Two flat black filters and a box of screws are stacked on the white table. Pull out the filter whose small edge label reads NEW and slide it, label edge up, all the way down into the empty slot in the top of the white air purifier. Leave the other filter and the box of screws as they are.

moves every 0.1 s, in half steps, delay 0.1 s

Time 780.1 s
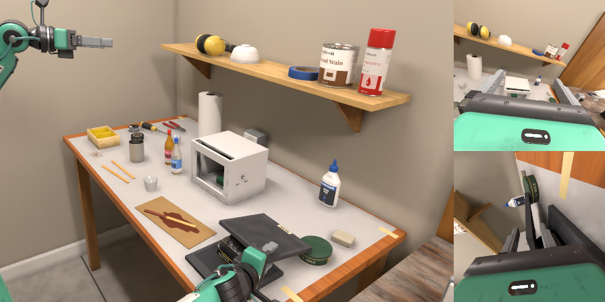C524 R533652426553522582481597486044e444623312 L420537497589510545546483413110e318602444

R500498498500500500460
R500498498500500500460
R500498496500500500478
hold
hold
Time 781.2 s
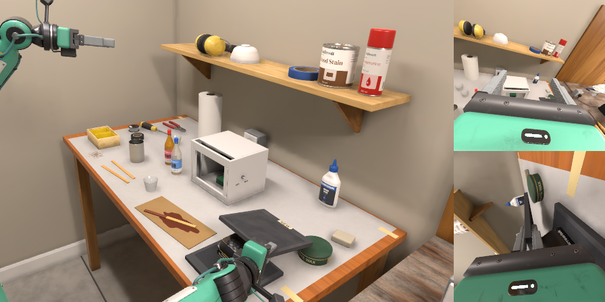C524 R532642425553522582482597486011e437623317 L425537497592515535537489408089e317597451

R494420504507496486500 L544492492507526518500
R490418512511494476500e532506463 L544492490507526518493
R487428517515492471500e567508437 L544492490509526516500
R483436519515490467500 L542492490509526516494
R483446521515490467500 L540494492507526516500
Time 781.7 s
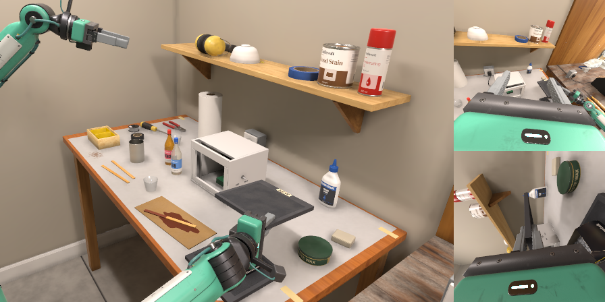C524 R530624429551503586503600494011e446623309 L436536496595527515516499401076e316580469

R483450521515490469500 L538494492507526518493
R483456519515490469500 L540494492507526518500
R483458517513490467500 L538494494507526516493
R483456517513490467500 L536494494507526516500
R481454517513490467500 L534492493507526516493
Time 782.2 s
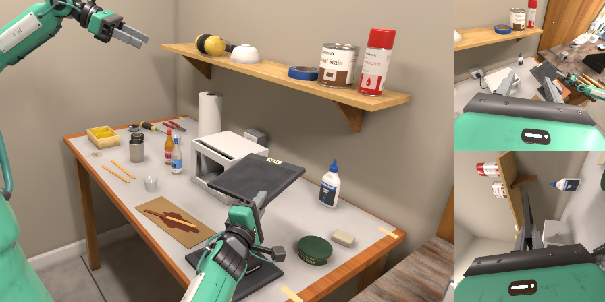C524 R526613435541478588532594509011e479615297 L447535495590542494491506401062e320561484

R481454517515492467500e561472517 L534492495509526516500
R481454519515492467500e551474524 L536494494509526516493
R481454519515490469500e549474528 L538494494507526516500
R481456517513490469500 L538494494507526516496
R481458517513490467500 L538494492507526516500
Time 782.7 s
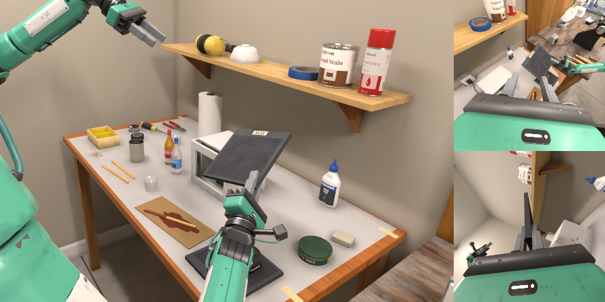C524 R520600441521454586559576526011e493608303 L459534494577558475463510408044e339556493

R479456517515492467500 L536492492507526516500
R479456517515492467500e542468538 L534492493507526516500
R479458517513492469500e548460540 L534494493509526516500
R481458515513490469500e550454542 L536494494509524518500
R479458515513490469500e548452544 L536492494507524518500
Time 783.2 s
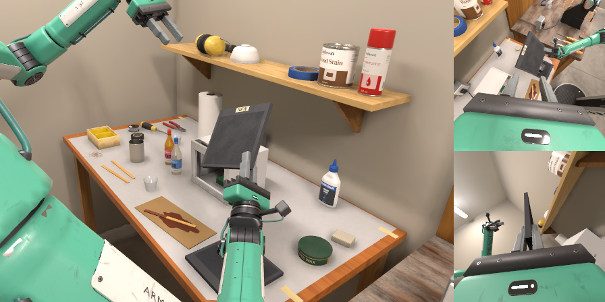C524 R516590446501440580575554539011e505599312 L468533493561571464442509419044e363551498

R479458517515492467500e544452548 L536492494507526516500
R481460517515492467500e540450550 L536496494507526516500
R479460517513492467500e536448550 L536498494509526516500e572458499
R479460515513492467500e534446549 L538504490509526516500e560448501
R477460515515490469500e530446553 L539520482507522514500e546454498
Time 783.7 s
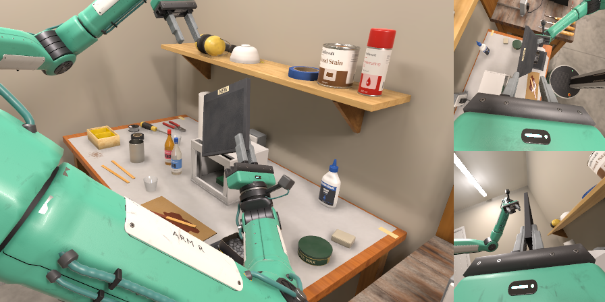C524 R510580451475434571583523551011e515586324 L478533493539581457423503436044e382541499

R479462513513490469500e526446553 L537536474506516510500e540476496
R484468511511494474500e520448545 L529542473504508506500e526502493
R488476507509496480500e516456541 L519540475
R492484504 L507524482
R496492500502498496500 L500506492
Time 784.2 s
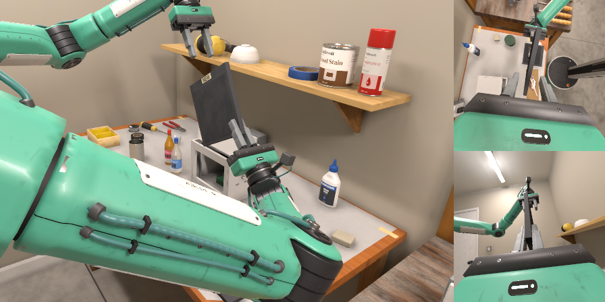C524 R507573455458435563582501557011e521574333 L485542487531585456418500442044e387541498

hold
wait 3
L498496496
L498496494
L498496494
hold
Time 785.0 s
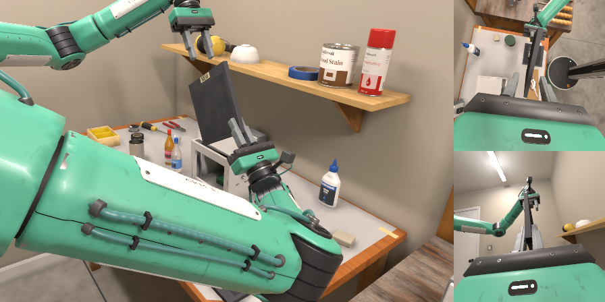C524 R507573455457435562582500557011e521574334 L485542487531584456418500442044e387541498

hold
L502508488500502500500
L505518480500504498500
L507528474
L507532472500502498500
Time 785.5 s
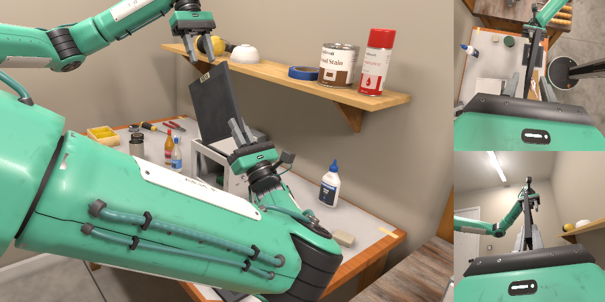C524 R507573455457435562582500557011e521574334 L486546484531584456417501444044e387543497

L509530474
L509528478500502500500
L509522484
L507516486
hold
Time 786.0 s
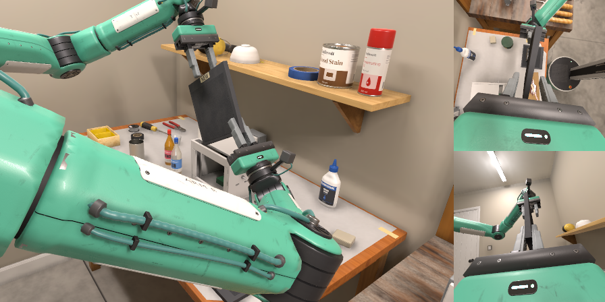C524 R507573455457435562582500557011e521574334 L489553480531584455417501445044e387547496

hold
hold
L498498498500500500460
L498498496500500500460
L500498496500500500460
L500498496500500500480
